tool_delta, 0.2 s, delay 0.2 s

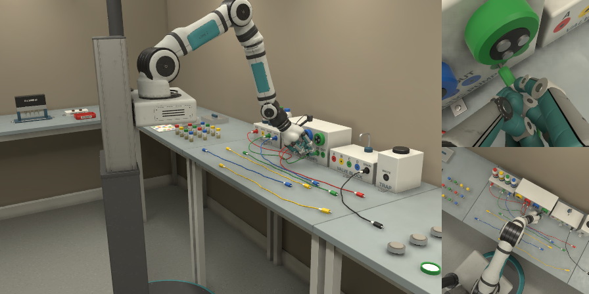R 351 524 1727, 64 76 3, -65 56 -51, 19, tips 0 31 93, 10 -3 148, -4 -8 130, 7 -12 112, -9 -2 148. Base. Camera 578, -1 27 96, 100 3 0

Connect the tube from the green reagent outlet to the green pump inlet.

R499488505524503507505t500498506i497500498m495496494r504498494l501497499 B500500500
